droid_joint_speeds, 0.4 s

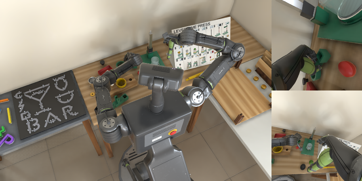R joints 131 68 -77 130 99 -101 88, 340 -233 360, 10 25 -96, 94 -34 1, 96, tips 15 -10 123, 21 104 124, 4 105 125, -13 105 122, -28 103 103. L joints 78 -6 -93 62 35 -68 37, 599 -98 23, 27 38 -89, -82 57 0, 12, tips 15 -28 124, 21 -56 125, 4 -54 125, -12 -47 120, -28 -51 109. Torso joints 333. Base. Camera -429 274 1309, 52 -21 -83, -41 -91 -3

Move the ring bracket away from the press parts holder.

[0.00, 0.00, 0.00, 0.00, 0.00, 0.00, 0.00, 0.40, 0.001, 0.047, 0.001, 0.000, -0.050, 0.001, 0.000, -0.043, 0.000, 0.000, -0.042, 0.001, 0.001, -0.036, 0.012, 0.00, 0.00, 0.00, 0.00, 0.00, 0.00, 0.00, 0.78, -0.004, 0.071, 0.018, 0.003, -0.045, 0.013, -0.001, -0.037, 0.013, 0.000, -0.016, 0.000, 0.000, -0.013, 0.000, 0.000, 0.000, 0.000, 0.000]
